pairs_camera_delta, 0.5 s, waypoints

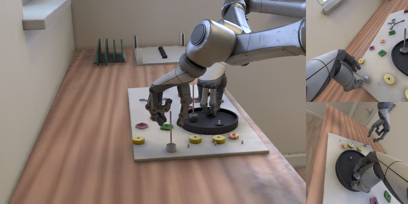R 183 22 1258, 4 94 35, -55 31 -78, 28, tips 15 28 134, 26 72 136, 6 72 135, -11 45 66. L 44 43 1036, 4 95 32, 90 10 -42, 32, tips 15 -27 134, 26 -75 136, 7 -74 135, -11 -44 71. Base. Camera 473, -3 -95 -32

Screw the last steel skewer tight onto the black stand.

R: position x=-3 y=+0 z=+0 rotation rx=-2.5 ry=-46.4 rz=-16.3 grip=+1 thumb thumb_x=+0 thumb_y=-1 thumb_z=+0 index index_x=-1 index_y=+1 index_z=+0 middle middle_x=+1 middle_y=+0 middle_z=+0 ring ring_x=+0 ring_y=-1 ring_z=+4 | L: position x=+1 y=+62 z=+20 rotation rx=+0.1 ry=-0.1 rz=+0.1 grip=+1 thumb thumb_x=+0 thumb_y=+0 thumb_z=+0 index index_x=+0 index_y=+1 index_z=+0 middle middle_x=+0 middle_y=+0 middle_z=+0 ring ring_x=+0 ring_y=+0 ring_z=+0 | base forward=+0 left=+0 turn_left=+0.0
